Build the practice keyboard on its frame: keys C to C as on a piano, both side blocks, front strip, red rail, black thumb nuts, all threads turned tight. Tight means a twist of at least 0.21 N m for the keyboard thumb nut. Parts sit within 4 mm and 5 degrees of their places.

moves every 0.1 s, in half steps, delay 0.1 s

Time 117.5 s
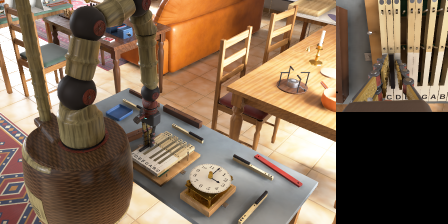C533 R483759579497600501574503433018e472587561

R500498497
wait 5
R498496496
hold
hold
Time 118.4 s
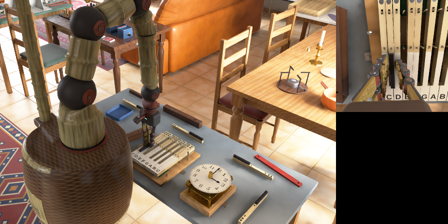C533 R483759579497600501574503433017e472587562

hold
R501474498
R509454502502498501500
R536446519503490500500
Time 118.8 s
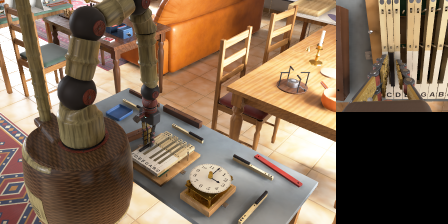C533 R483755579497600501574503433017e472585561

R563454532500478500509
R581466542498456499500
R581478542498438499500
R571486538500430497500
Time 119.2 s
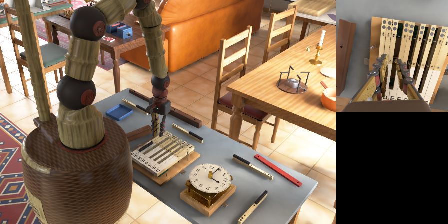C533 R496747586497600501588503452020e475579558

R565488533500430497500
R559490531501430496500
R559494531501428496500
R559498531501428498500
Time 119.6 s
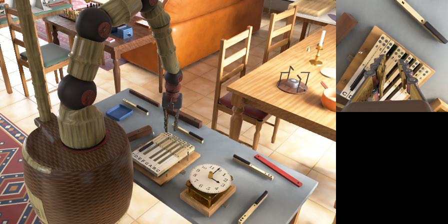C533 R510746594498600499600502502026e479582559

R563498532501430498500
R567502534502430497500
R570504537502430497500
R573508539501440498500
